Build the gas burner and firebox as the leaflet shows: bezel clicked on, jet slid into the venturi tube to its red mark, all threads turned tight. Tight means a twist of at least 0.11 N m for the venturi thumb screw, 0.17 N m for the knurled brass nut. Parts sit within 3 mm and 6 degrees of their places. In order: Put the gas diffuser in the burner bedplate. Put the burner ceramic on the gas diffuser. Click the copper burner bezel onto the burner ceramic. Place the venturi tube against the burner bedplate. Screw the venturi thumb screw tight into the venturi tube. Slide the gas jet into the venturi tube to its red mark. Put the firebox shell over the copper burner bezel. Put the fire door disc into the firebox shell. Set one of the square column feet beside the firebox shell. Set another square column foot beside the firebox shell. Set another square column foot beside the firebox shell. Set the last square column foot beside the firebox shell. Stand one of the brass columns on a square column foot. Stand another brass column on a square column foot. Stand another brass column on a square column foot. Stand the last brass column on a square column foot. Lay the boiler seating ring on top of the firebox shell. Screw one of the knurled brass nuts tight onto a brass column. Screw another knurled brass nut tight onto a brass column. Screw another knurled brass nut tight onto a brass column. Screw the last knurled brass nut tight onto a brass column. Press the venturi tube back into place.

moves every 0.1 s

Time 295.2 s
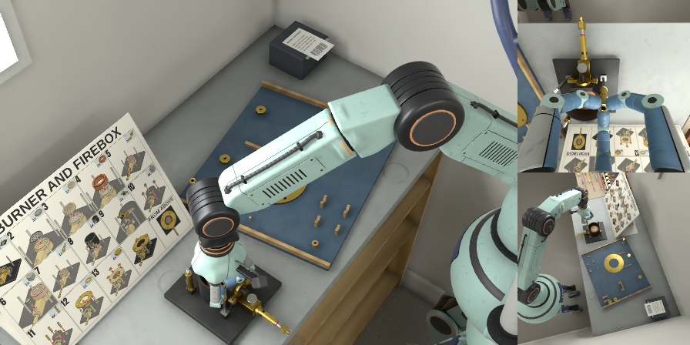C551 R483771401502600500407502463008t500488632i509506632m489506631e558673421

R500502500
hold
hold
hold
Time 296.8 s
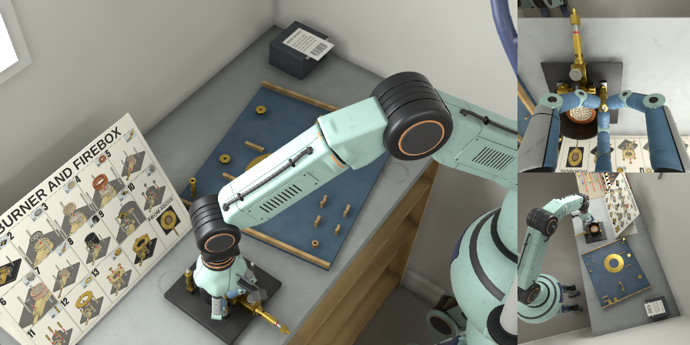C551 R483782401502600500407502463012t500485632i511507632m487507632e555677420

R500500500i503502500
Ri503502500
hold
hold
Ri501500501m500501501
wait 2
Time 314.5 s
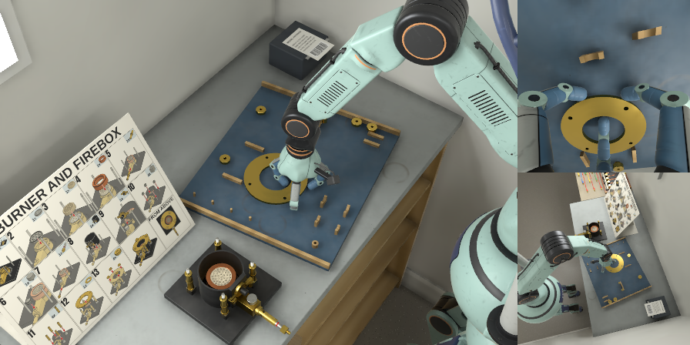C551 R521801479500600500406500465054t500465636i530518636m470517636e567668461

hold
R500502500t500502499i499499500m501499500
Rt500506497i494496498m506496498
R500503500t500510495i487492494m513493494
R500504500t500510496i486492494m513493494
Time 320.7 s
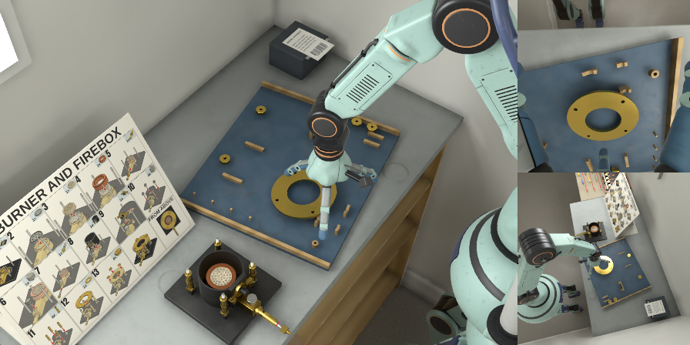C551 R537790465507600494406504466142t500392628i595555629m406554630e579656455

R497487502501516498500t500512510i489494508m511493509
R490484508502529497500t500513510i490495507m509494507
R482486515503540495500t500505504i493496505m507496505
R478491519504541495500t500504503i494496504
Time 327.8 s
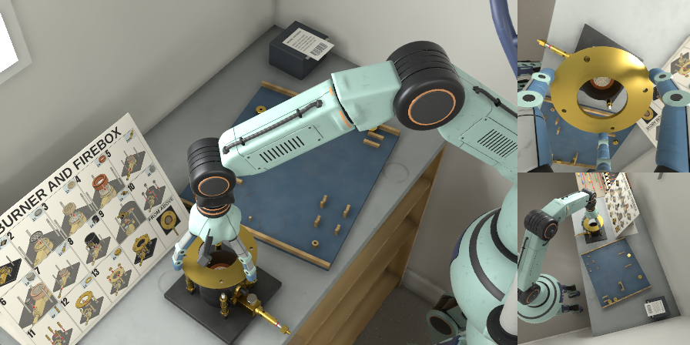C551 R480766418500600501423499564142t500418646i568537647m432538647e560670429

hold
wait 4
R501499500
R501500499500500501500
R501501499
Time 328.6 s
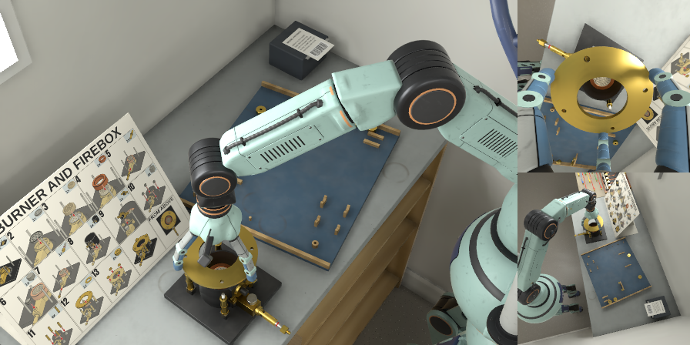C551 R480766418499600501423499564142t500418646i568537647m432538647e560670429

R501502500
R500503500
R500503500
R500503500
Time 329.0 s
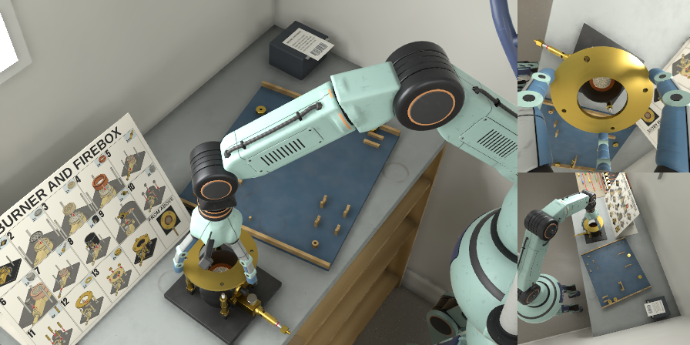C551 R480768417499600501423499564142t500418646i568537647m432538647e559670429

R501504500
R501504500t500515504i475489504m525488504
R500504500
R500503500
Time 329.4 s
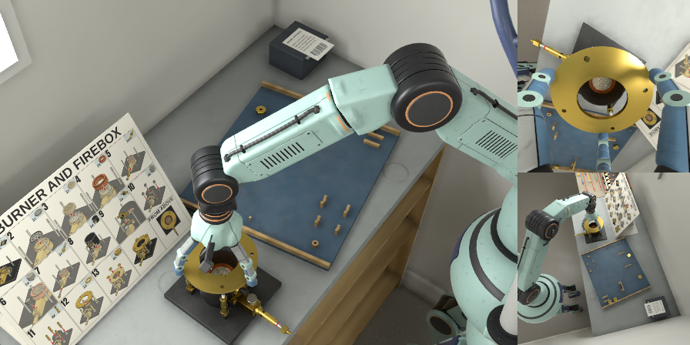C551 R480771417499600501423499564142t500418646i568538647m432538647e559671429

R501503500
R501504500
R500504500
R500503500
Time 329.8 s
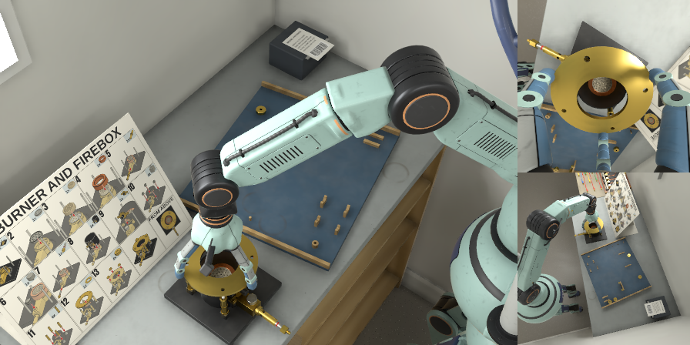C551 R480774417499600501423499564142t500418646i568538647m432538647e558672429

R500503500
R501503500
R501503500
R501504500
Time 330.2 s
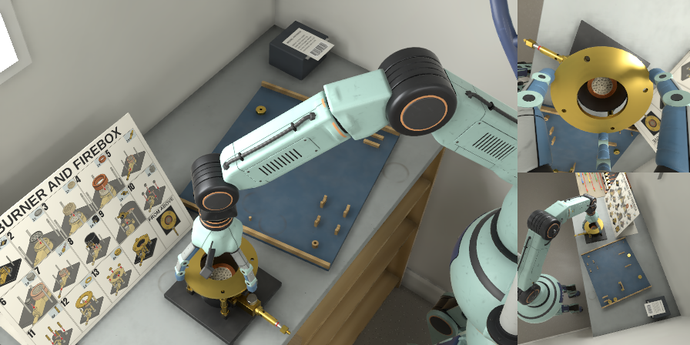C551 R480776417499600501423499564142t500418646i568538647m432538647e557673428

R500504500
R500503500
R500503500
R501504500
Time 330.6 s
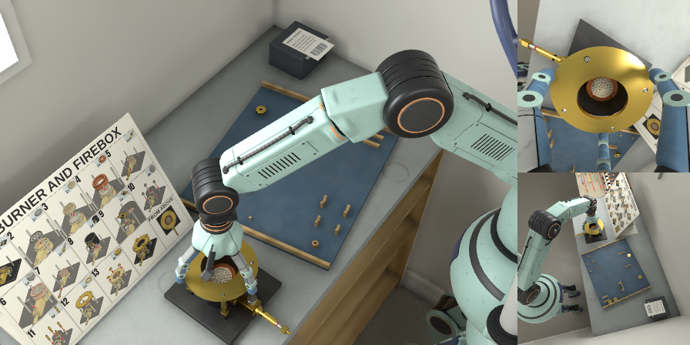C551 R480778417499600501423499564142t500418646i568538647m432538647e556674428

R501504500
R500502500
R500501500
hold
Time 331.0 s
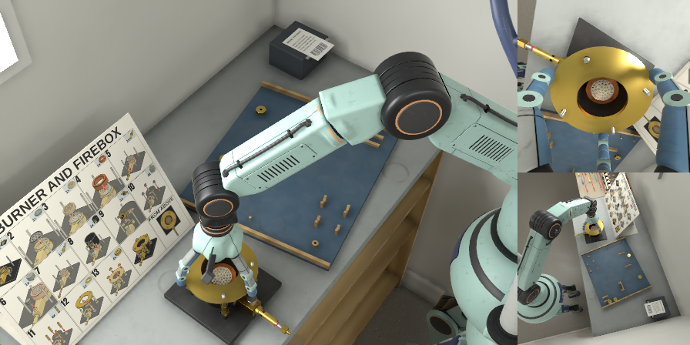C551 R480780417499600500423499564142t500418646i568538647m432538647e556675428

hold
R500498500
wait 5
R500500500t500508503i486494504m513494504
Rt500501500i499499500m501499500
Rt500498500i502501500m498501500
Rt500496500i503502500m497502500
Rt500492497i507505497m493505497
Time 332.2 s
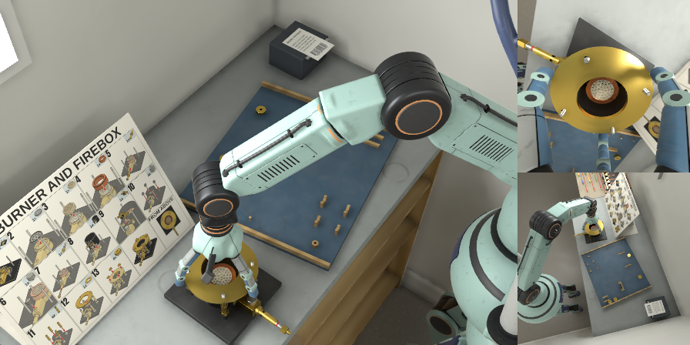C551 R480780417499600500423499564142t500415645i571539646m429539646e556675428

Ri506505496m494505496
Rt500498498
hold
hold
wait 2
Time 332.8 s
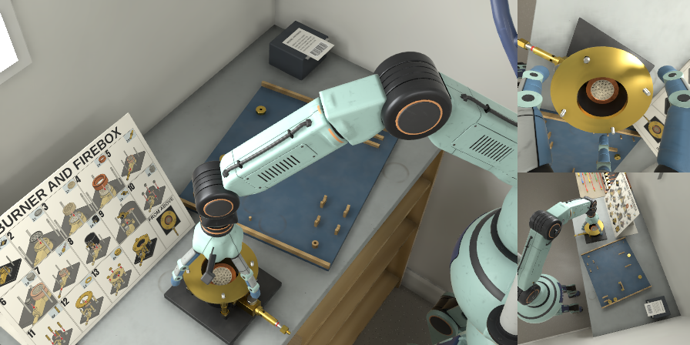C551 R480780417499600501423499564142t500411643i577544642m423544643e556675428

hold
R500494500
R500487500
R500481500
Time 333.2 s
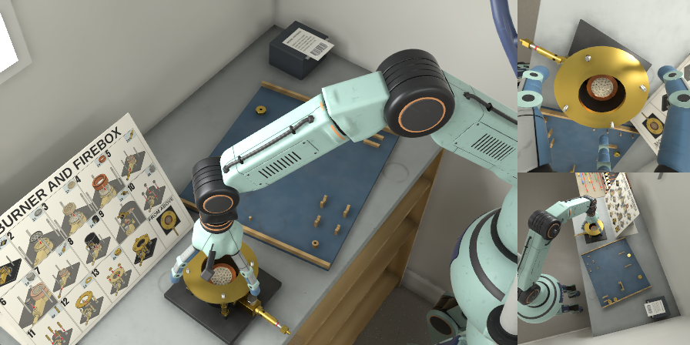C551 R480776417498600501423498564142t500411643i577544642m423544643e557674428

R500480500
R500485500
R500490500
R500495500
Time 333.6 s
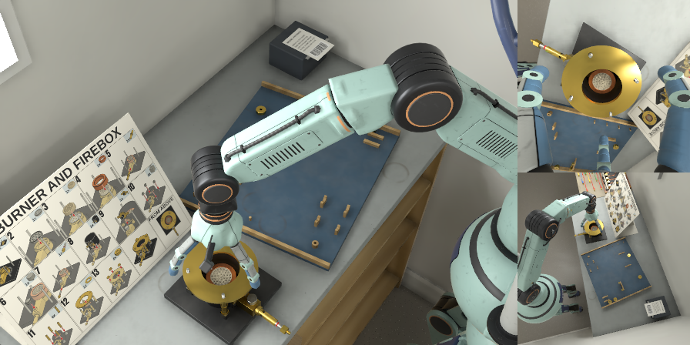C551 R480771417498600500423498564142t500411643i577544642m423544643e559671429

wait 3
Rt500501500
Rt500502501i498500501m502499501
Rt500505503i496498503m504498503
Rt500506504i495497504m505497504
Ri496497503m505497503
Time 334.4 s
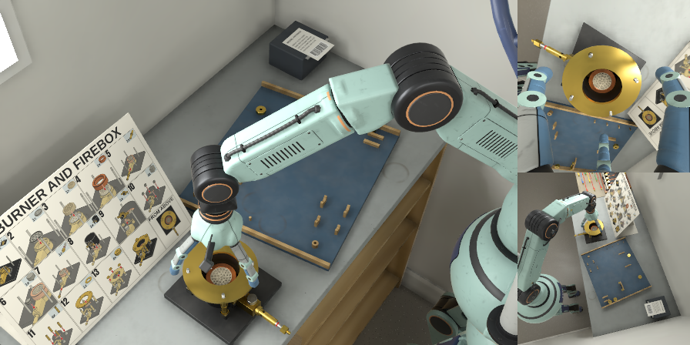C551 R480770417498600500423499564142t500415645i574543645m426543645e559671429

Rm503498502
Ri498499501
hold
hold
R500494504500496500500t500512500i489494500m511494500
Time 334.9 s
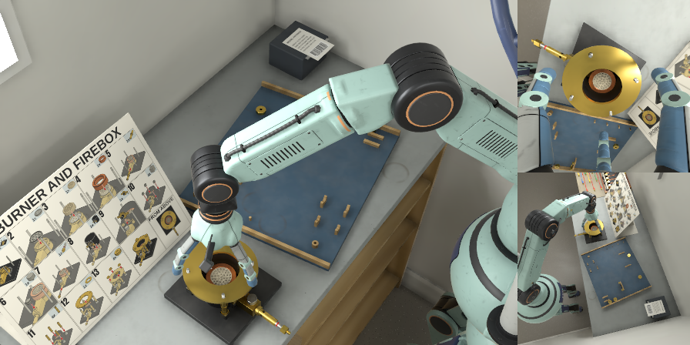C551 R480770417499600501423499564142t500418647i571541647m429541647e559671429

R500488511500492500500
R500486524500487500500t500510499i491495499m509495499
R499487537500482500500t500506499i491495499m508495499
R499491549501475499500t500506500i490494500m510494500
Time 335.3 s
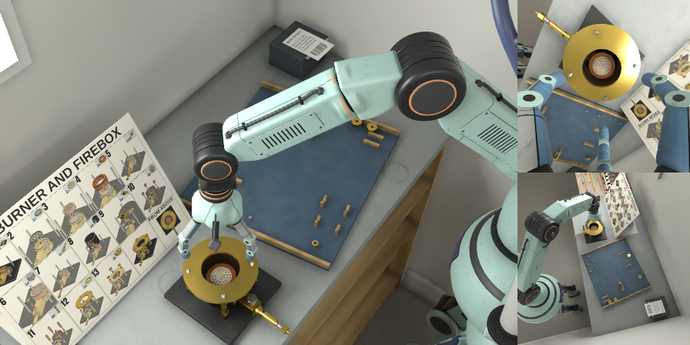C551 R480765427498600500412499547119t500431647i558533646m442534647e561668433

R500494557501469499500t500506500i489494500m510494500
R499496560501466499500t500506500i489494500m511494500
R499497561501464499500t500507500i489494500m510494500
R500500562501463500500t500508500i489494499m510494500
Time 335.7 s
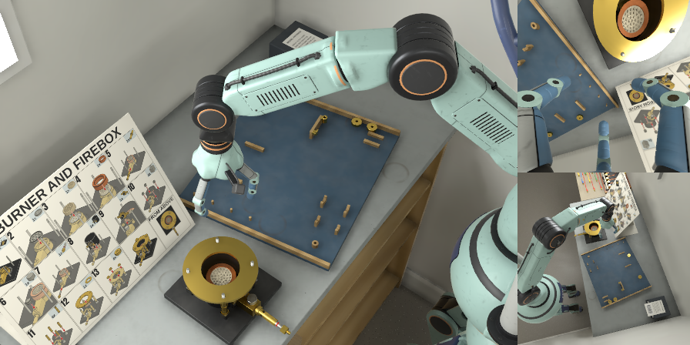C551 R480763453499600500400499498094t500440647i545526646m455526647e561669445

R500502562501463500500t500509500i489494495m510494496
R499505561501463499500t500509500i490494491m510494492
R499510560501463499500t500509500i489493488m512493487
R499519556501465500500t500510497i490494491m510494490
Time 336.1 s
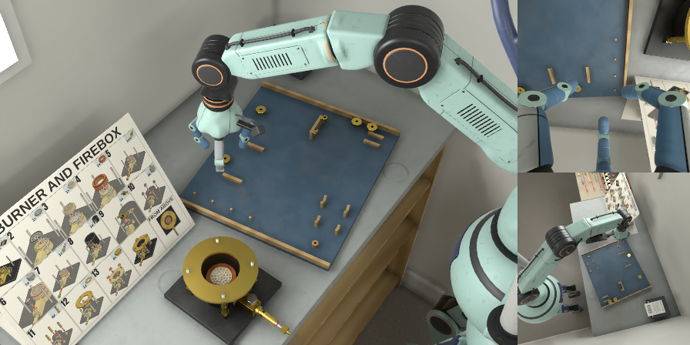C551 R480765481500600499417499445064t500451647i530518638m469518639e559676457

R500527552501467500500t500512492i495497495m508495494
R500535542501472500500t500512489m503499498
R499540531501477500500t500512489i498499499m503499499
R499537517501487500500t500510493i498499500
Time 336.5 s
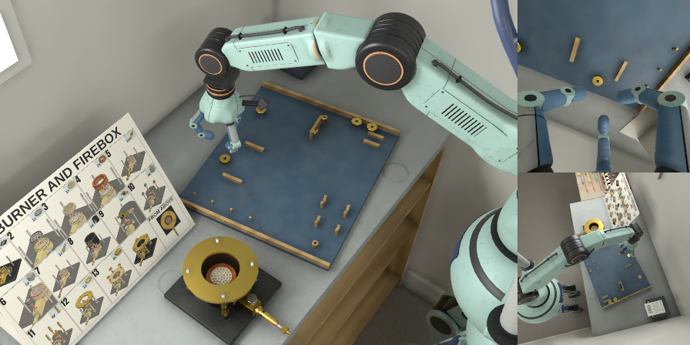C551 R480780500500600499448499415044t500467636i525514633m476514633e555688468

R500531508t500504501i497498499m503498499
R500522503t500499504i493496497m508495497
R500515501t500497501i499500500m500500501
R500507500t500501497i501501501m498501501
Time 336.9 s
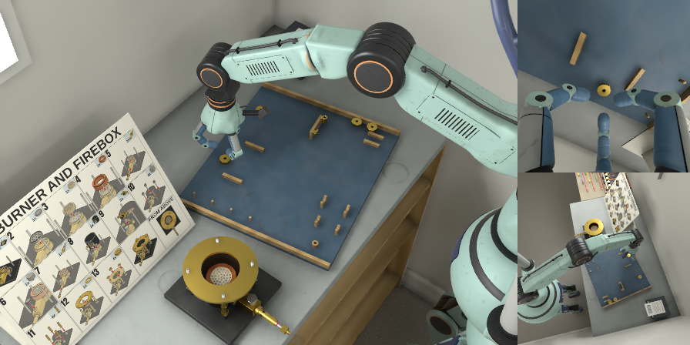C551 R480790502500600500451500413035t500470637i520512631m480511631e552694470

Rt500504496
Ri502501501
hold
Rt500501500
hold
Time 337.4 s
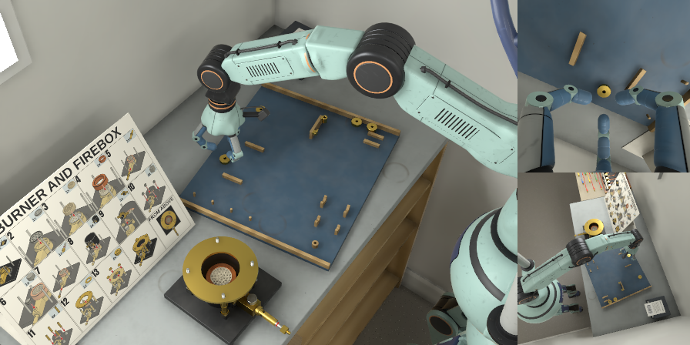C551 R480791502500600500451500413037t500473633i523513633m477513633e552694470

hold
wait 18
R499507500
R499515500
R499522500
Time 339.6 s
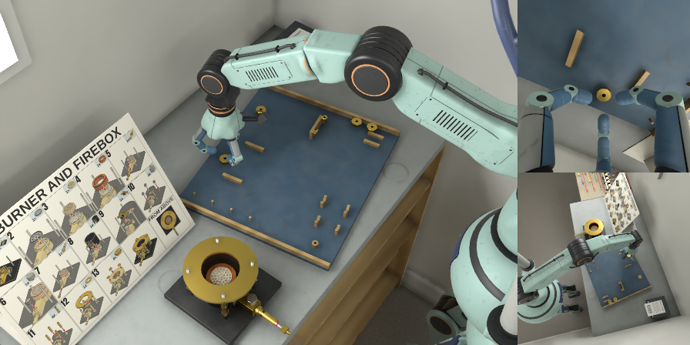C551 R479794502500600500451500413037t500473633i523513633m477513633e552696470

R499523500
R500519500
R500511500
R500505500
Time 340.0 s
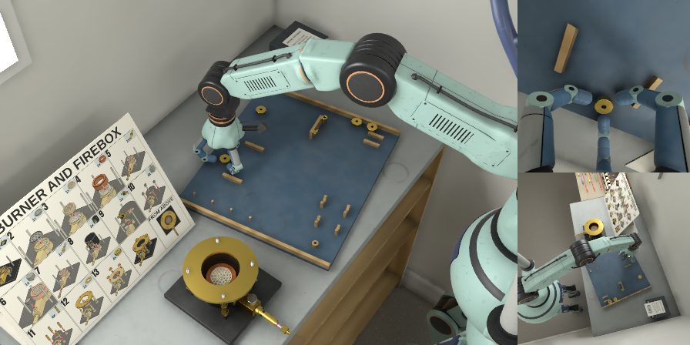C551 R479802502500600500451500413037t500473633i523513633m477513633e550701471

hold
hold
Rt500505500i496497500m504498500
hold
Ri496497500m504498500
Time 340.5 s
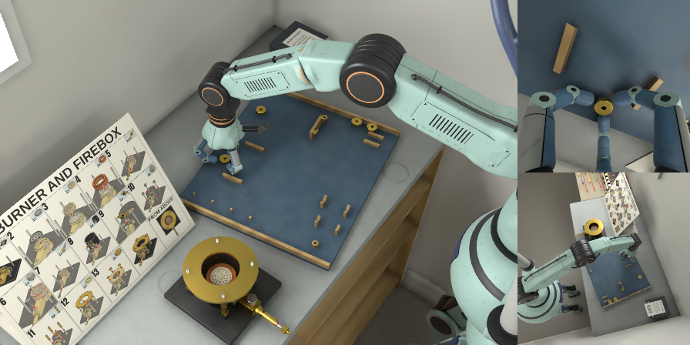C551 R479802502500600500451500413033t500476633i521512633m479512633e550701471

Rt500503500i495498500m504497500
Rt500503500i495498500m504497500
Rt500503500i495498500m504497500
Rt500504500i495497500m505498500
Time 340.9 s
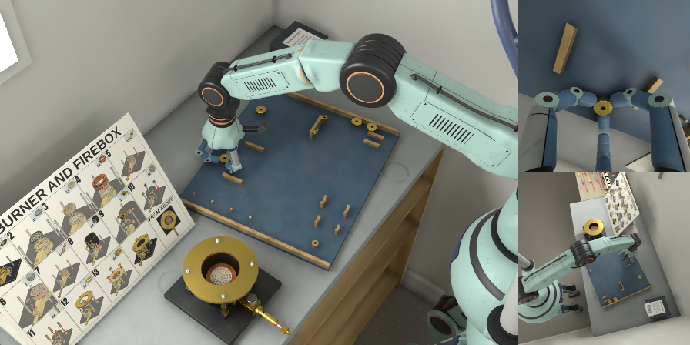C551 R479802502500600500451500413021t500481633i516509633m484509633e550701471

Rt500499499i499499499m501500499
Rt500502498i496497497m504498497
Rt500504496i492495494m508496494
Rt500506496i491495493m509495493
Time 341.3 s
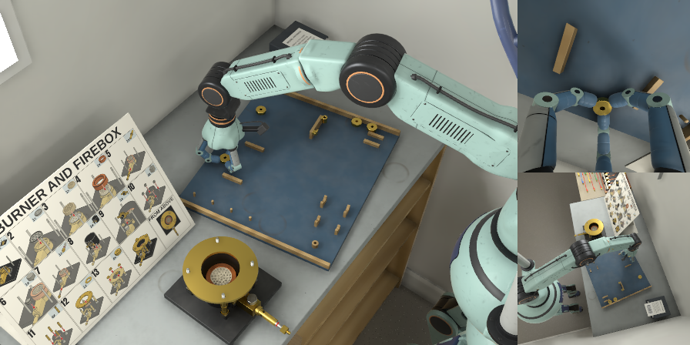C551 R479802502500600500451500413020t500481632i515508633m485508632e550701471

Rt500506497m508495495
Ri492496495
hold
hold
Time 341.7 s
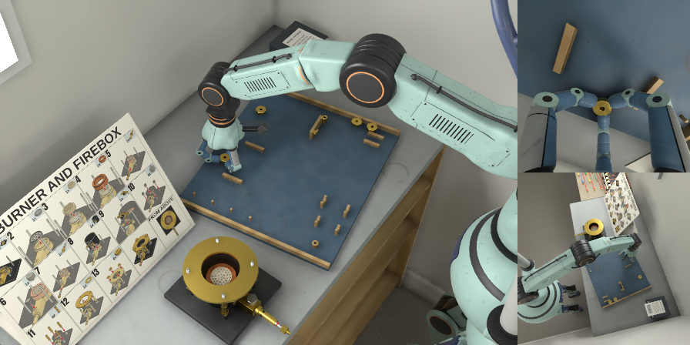C551 R479802502500600500451500413019t500481632i514508632m485508632e550701471

R500498500
R500496500
R500490500
R500483499500498500500
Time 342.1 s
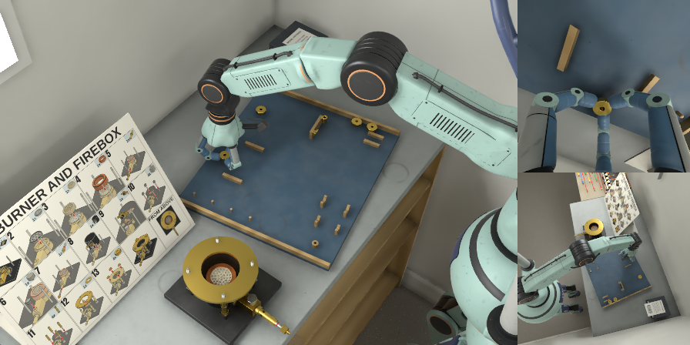C551 R479799502500600500451500413019t500481632i514508632m485508632e551700470

R500472498500493500500
R500462496500487500500
R499454489500479500500
R496450479500471500500
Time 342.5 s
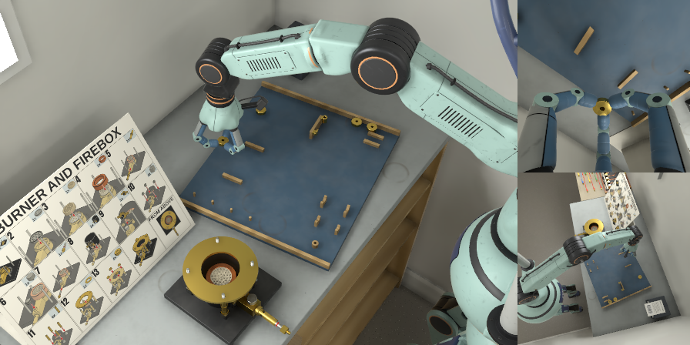C551 R479781498499600500475500403019t500481632i514508632m485508632e554690468

R494454467500466499500
R493462456500463499500
R492473447500462499500
R492483444500462499500
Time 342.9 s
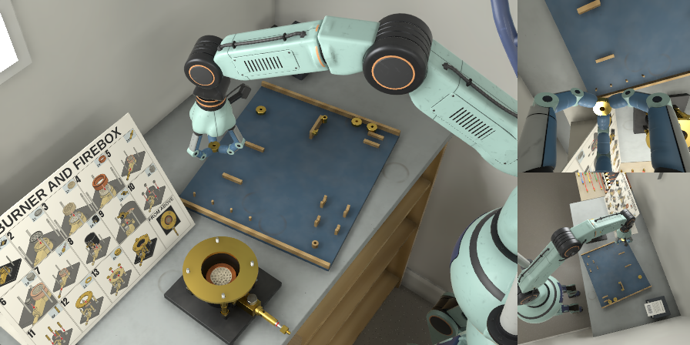C551 R476767478500600500531500405019t500481632i514508632m485508632e556680458

R491490442500461499500
R490495441500460500500
R490498441499461500500
R491500440499462500500
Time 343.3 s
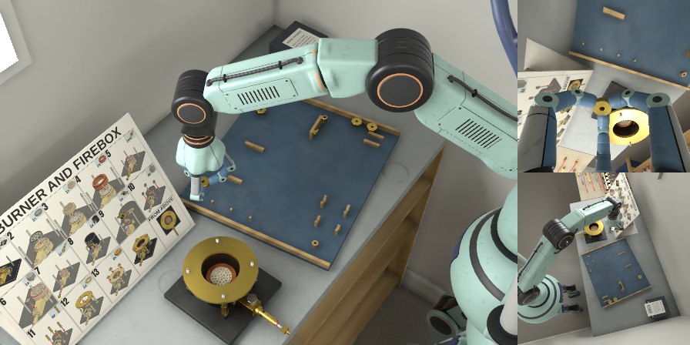C551 R472765452500600500579500439019t500481632i514508632m485508632e554678445

R491502440499465500500
R491503440499467500500
R491505446500472500500i493495496m507494496
R492507452500479500500
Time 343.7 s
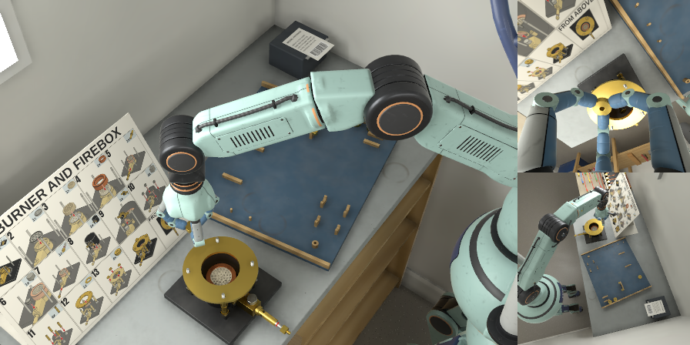C551 R468766430500600500598500478019t500481632i514508632m485508632e551681433

R494510460499488500500
R496511470
R497511483
R499510492
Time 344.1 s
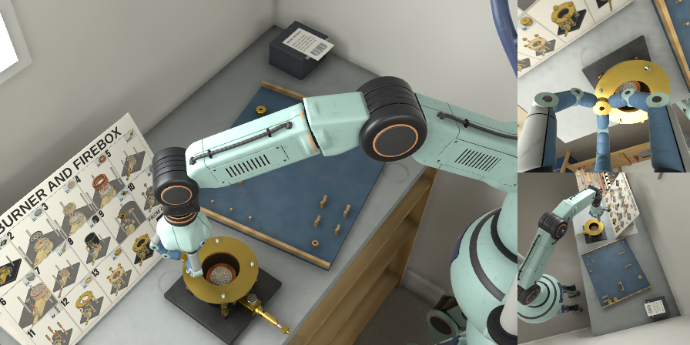C551 R466771416501600500599499489019t500481632i514508632m485507632e549686427

R500506497
hold
R500500500
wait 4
R500501501
